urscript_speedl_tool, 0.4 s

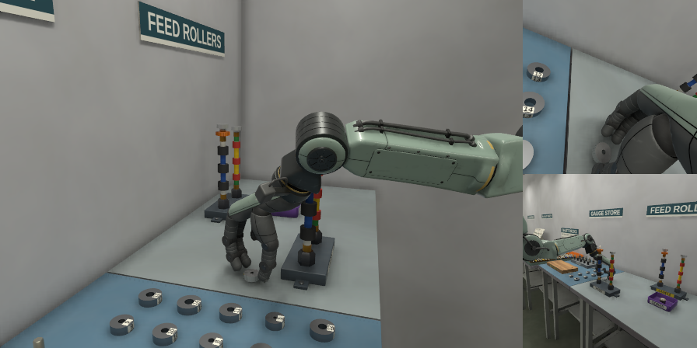R -11 309 596, 1 100 0, -68 0 74, 39, tips 20 27 149, 31 85 150, 8 85 150, -13 49 80. Base. Camera 338, 0 23 97, 100 -2 0

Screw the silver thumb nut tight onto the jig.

speedl(in_tool([-0.001, -0.001, 0.026, 0.00, 0.00, 0.00]), a=5)
rq_move(223)
set_thumb([0.000, 0.012, 0.000])
set_index([0.000, -0.015, 0.000])
set_middle([0.000, -0.016, 0.000])
set_ring([0.000, 0.000, 0.000])
set_base([0.000, 0.000, 0.000])
